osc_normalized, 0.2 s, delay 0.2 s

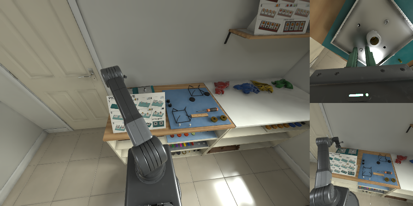R 755 245 72, 0 0 -100, -66 -75 0, 17. Base. Head -6 46. Camera -87 -7 759, 69 -8 -72, -11 -99 0

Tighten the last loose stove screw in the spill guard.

[0.000, 0.002, 0.002, -0.003, 0.002, 0.042, 0.99, 0.000, 0.000, 0.000, 0.000, 0.000]
